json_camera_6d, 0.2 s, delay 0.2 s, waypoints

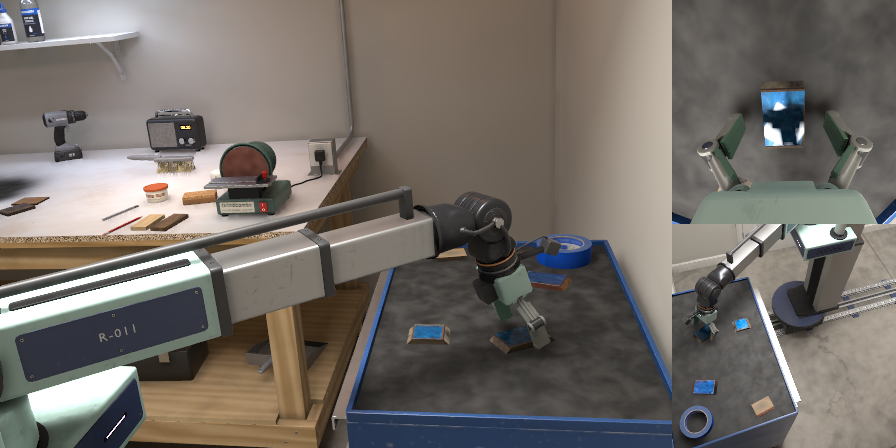R 311 178 1174, 39 83 39, 32 28 -90, 96. Base. Camera 590, -9 -94 -32
{"arm": {"position": [0.311, 0.178, 1.174], "rotation": [0.862, -0.480, 0.162, 0.324, 0.277, -0.904], "gripper": 0.096}, "base": [0.000, 0.000, 0.000]}

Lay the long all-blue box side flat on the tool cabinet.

{"arm": {"position": [0.311, 0.178, 1.173], "rotation": [0.862, -0.480, 0.162, 0.324, 0.277, -0.905], "gripper": 0.013}, "base": [-0.001, 0.000, 0.000]}
